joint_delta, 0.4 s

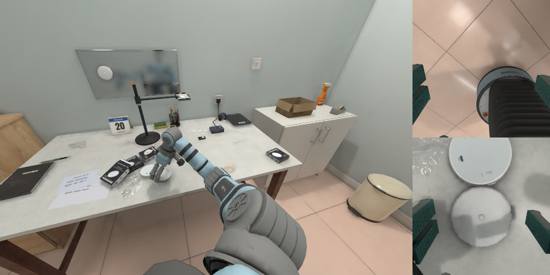R joints 34 40 92 44 -104 -6, 484 -395 41, 38 6 -92, 16 -99 0, 104. L joints 68 0 46 0 -114 0, 553 212 59, 0 0 -100, 0 -100 0, 120. Torso joints 192. Camera 64 -78 535, 41 -74 -53, -88 -48 0

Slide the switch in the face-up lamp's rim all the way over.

R478488490483533491500 L500500498501501500500
